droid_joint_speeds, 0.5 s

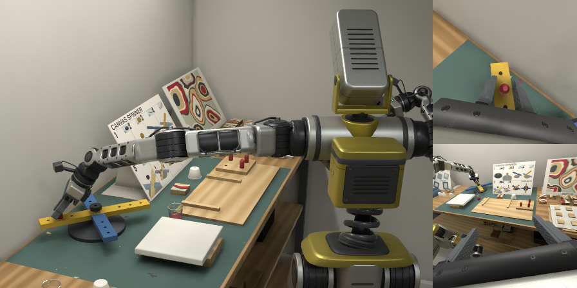R joints 46 38 -18 94 -67 87 -57, 465 -140 275, 0 94 -34, 99 4 11, 110. L joints 82 109 -109 59 -109 44 63, 103 867 83, -6 62 -79, 100 9 0, 33. Torso joints 389. Base. Camera -1421 424 877, 94 -2 -35, -2 -100 1

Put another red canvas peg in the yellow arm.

[0.00, 0.00, 0.00, 0.00, 0.00, 0.00, 0.00, 0.00, -0.05, 0.07, 0.21, 0.09, -0.05, 0.13, -0.05, 0.70, 0.000, 0.000, 0.000, 0.000]
